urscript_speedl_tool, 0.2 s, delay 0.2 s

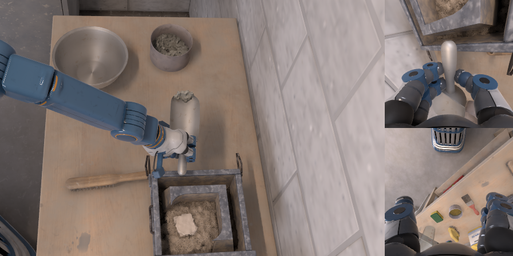R -331 937 233, 0 100 0, 64 0 77, 115, tips 0 -72 116, 15 70 117, -15 70 117. L 98 1068 555, 59 80 12, -81 58 9, 11, tips 0 19 115, 15 -15 117, -15 -14 116. Camera 2134, 10 86 50, 99 -12 0

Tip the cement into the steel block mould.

speedl(in_tool([0.000, 0.000, 0.000, 0.00, 0.00, 0.00]), a=5) # right
rq_move(0) # right
set_thumb([0.000, 0.000, 0.000]) # right
set_index([0.000, 0.000, 0.000]) # right
set_middle([0.000, 0.000, 0.000]) # right
speedl(in_tool([0.248, -0.030, -0.029, 0.02, 0.28, 0.19]), a=5) # left
rq_move(255) # left
set_thumb([0.000, 0.000, 0.000]) # left
set_index([0.000, 0.000, 0.000]) # left
set_middle([0.000, 0.000, 0.000]) # left
